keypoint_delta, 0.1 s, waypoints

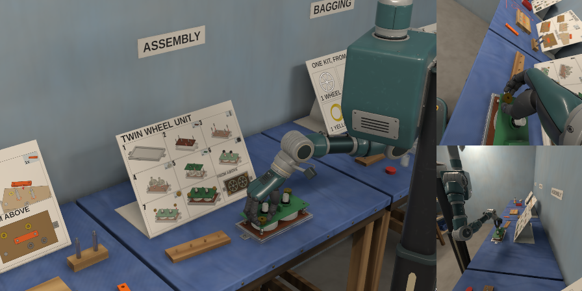R 130 912 1377, 0 100 1, -91 1 -41, 23, tips 14 28 124, 24 65 125, 7 65 126, -11 43 58, -22 41 53. Base. Camera 980, 0 45 89, 100 -1 0

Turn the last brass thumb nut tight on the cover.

R499500501497501513504500486t500499500i500500500m500502500r500500500l501501499 B500500500
